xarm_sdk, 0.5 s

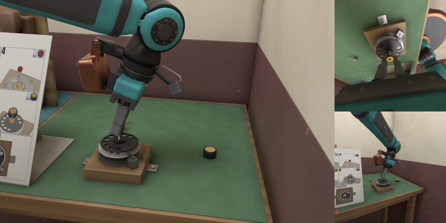R 280 -378 899, 7 34 -94, -98 18 0, 19. Camera -291 -452 1189, 91 -4 -41, -4 -100 2
arm.set_servo_cartesian([280.0, -378.3, 899.0, -179.7, 20.2, -100.2])
arm.set_gripper_position(145)

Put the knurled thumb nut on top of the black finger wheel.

arm.set_servo_cartesian([278.6, -379.3, 892.1, -179.8, 20.2, -100.0])
arm.set_gripper_position(110)
